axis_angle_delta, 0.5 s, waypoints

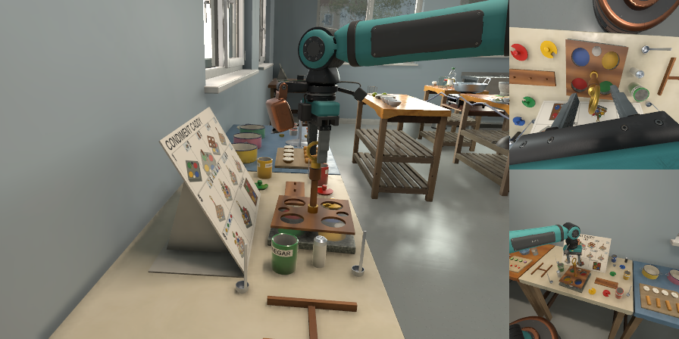R 528 -211 196, 0 0 -100, -38 93 0, 58. Camera 503 576 408, 20 -93 -31, -98 -21 1

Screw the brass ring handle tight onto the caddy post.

position: 0.0 0.0 0.0; rotation: 0.00 0.00 1.00 68.4
